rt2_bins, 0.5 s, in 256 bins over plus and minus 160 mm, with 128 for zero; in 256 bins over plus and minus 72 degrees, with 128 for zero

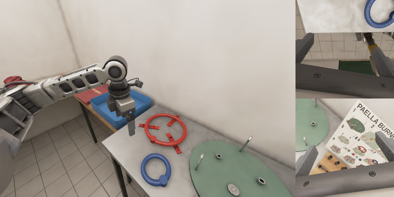R 298 -415 1204, 78 3 -63, 43 -76 49, 110. L 366 254 1066, 0 0 -100, -50 -87 0, 110. Base. Head 25 32. Camera 121 39 1369, 77 37 -53, 43 -90 0

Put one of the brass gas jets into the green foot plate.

0 39 65 54 138 181 80 0 128 128 128 128 128 128 0 128 128 128 128 128
